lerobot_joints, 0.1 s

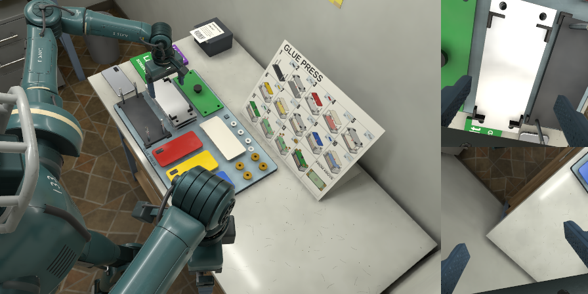R joints 147 22 -115 84 -39 98 -127, 404 -102 437, 0 0 -100, 0 100 0, 110. L joints 31 105 -45 101 -79 75 -60, 318 548 128, 0 -1 -100, -87 -50 1, 96. Torso joints 389. Base. Camera 393 -297 1054, 7 54 -84, 100 -8 4
{"right_j1.pos": 147.0, "right_j2.pos": 22.4, "right_j3.pos": -114.9, "right_j4.pos": 83.7, "right_j5.pos": -39.5, "right_j6.pos": 98.4, "right_j7.pos": -126.8, "right_grip.pos": 100, "left_j1.pos": 31.0, "left_j2.pos": 105.4, "left_j3.pos": -44.9, "left_j4.pos": 101.3, "left_j5.pos": -78.6, "left_j6.pos": 75.1, "left_j7.pos": -59.8, "left_grip.pos": 87, "t1.pos": 389.0, "forward.pos": 0.0, "left.pos": 0.0, "turn_left.pos": 0.0}

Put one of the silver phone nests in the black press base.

{"right_j1.pos": 147.0, "right_j2.pos": 22.4, "right_j3.pos": -114.9, "right_j4.pos": 83.7, "right_j5.pos": -39.4, "right_j6.pos": 98.4, "right_j7.pos": -126.8, "right_grip.pos": 100, "left_j1.pos": 30.6, "left_j2.pos": 103.5, "left_j3.pos": -43.1, "left_j4.pos": 99.7, "left_j5.pos": -80.0, "left_j6.pos": 76.4, "left_j7.pos": -59.7, "left_grip.pos": 87, "t1.pos": 389.1, "forward.pos": -0.1, "left.pos": 0.0, "turn_left.pos": 0.0}
